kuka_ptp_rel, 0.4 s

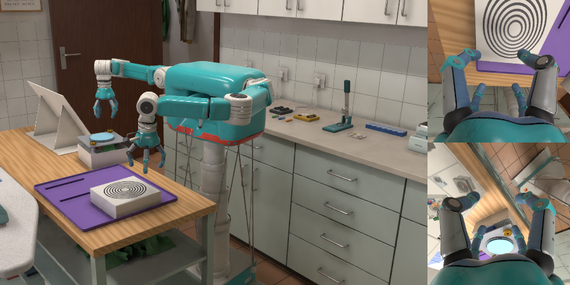R joints 3 90 12 133 -81 99 133, 282 -417 157, 0 0 -100, -1 100 0, 79, tips 0 -48 123, 44 0 123, 0 44 123, -44 0 123. L joints 84 43 -68 75 -86 90 5, 548 171 144, -1 -11 -99, 73 -68 7, 81, tips 0 48 123, 46 0 123, 0 -46 123, -46 0 123. Torso joints 454. Base. Camera 1480 1286 710, -71 -62 -32, -66 75 1

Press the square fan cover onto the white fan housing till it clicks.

R: PTP_REL {A1 27.12, A2 -3.13, A3 -25.56, A4 0.05, A5 -0.38, A6 0.62, A7 8.78}
R: GRIP(84.3)
L: PTP_REL {A1 -1.01, A2 0.32, A3 0.58, A4 -1.30, A5 0.76, A6 -1.09, A7 3.92}
L: GRIP(83.8)
